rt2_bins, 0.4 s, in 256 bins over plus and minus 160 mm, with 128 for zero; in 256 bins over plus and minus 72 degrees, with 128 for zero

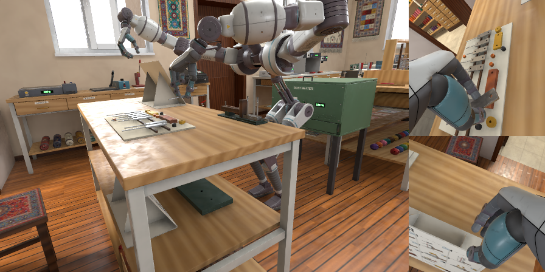R 853 -383 1149, -52 19 -83, 86 11 -50, 30, tips 21 33 153, 30 83 154, 6 83 154. L 810 414 941, 12 11 -99, -66 75 1, 8, tips 21 -38 153, 23 -77 155, 9 -55 79. Camera 1108 1272 1034, -39 -88 -29, -91 42 -4

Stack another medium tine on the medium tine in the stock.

0 128 128 128 128 128 128 192 128 128 128 128 128 128 128 128 128 73 159 137 129 128 158 255 128 128 128 128 128 128 128 128 128
